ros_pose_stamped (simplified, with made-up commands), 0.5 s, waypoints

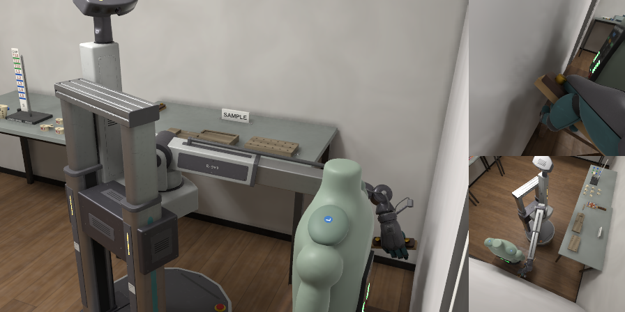R 451 -805 688, 28 -37 -89, -87 -48 -7, 0, tips 17 46 112, 19 31 75, 5 29 74, -6 28 67, -15 22 67. Base. Camera -989 -1329 1673, 67 62 -40, 69 -73 2
pose: {position: {x: 0.4512, y: -0.8049, z: 0.6879}, orientation: {x: 0.831, y: -0.502, z: 0.221, w: 0.091}}
gripper: {position: 0.0000}
thumb: {thumb_x: 0.0166, thumb_y: 0.0461, thumb_z: 0.1124}
index: {index_x: 0.0186, index_y: 0.0312, index_z: 0.0752}
middle: {middle_x: 0.0054, middle_y: 0.0290, middle_z: 0.0739}
ring: {ring_x: -0.0064, ring_y: 0.0277, ring_z: 0.0667}
little: {little_x: -0.0146, little_y: 0.0217, little_z: 0.0665}
base: {forward: 0.0000, left: 0.0000, turn_left: 0.000}

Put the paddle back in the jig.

pose: {position: {x: 0.4654, y: -0.7869, z: 0.6979}, orientation: {x: 0.841, y: -0.490, z: 0.214, w: 0.077}}
thumb: {thumb_x: 0.0167, thumb_y: 0.0483, thumb_z: 0.1111}
index: {index_x: 0.0182, index_y: 0.0306, index_z: 0.0767}
middle: {middle_x: 0.0054, middle_y: 0.0283, middle_z: 0.0736}
ring: {ring_x: -0.0067, ring_y: 0.0277, ring_z: 0.0634}
little: {little_x: -0.0120, little_y: 0.0214, little_z: 0.0633}
base: {forward: 0.0000, left: 0.0000, turn_left: 0.001}
